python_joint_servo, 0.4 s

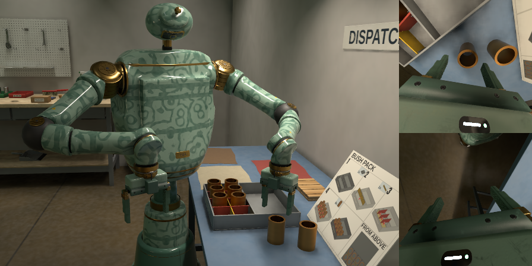R joints 53 55 -72 120 97 -106 96, 352 -239 156, 0 0 -100, 0 100 0, 110. L joints 61 32 -78 87 96 -101 12, 464 171 119, -1 0 -100, 95 30 -1, 77. Torso joints 480. Base. Camera 1225 -625 634, -82 53 -24, 54 84 1
right.servo_j([0.918, 0.957, -1.264, 2.099, 1.689, -1.852, 1.677])
right.gripper.move(0.110)
left.servo_j([1.063, 0.566, -1.356, 1.521, 1.681, -1.766, 0.215])
left.gripper.move(0.077)
torso.move(0.480)
base.move(0.000, 0.000, 0.000)

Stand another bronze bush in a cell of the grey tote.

right.servo_j([0.918, 0.958, -1.263, 2.098, 1.689, -1.851, 1.676])
left.servo_j([1.000, 0.516, -1.352, 1.403, 1.580, -1.668, 0.114])
left.gripper.move(0.073)
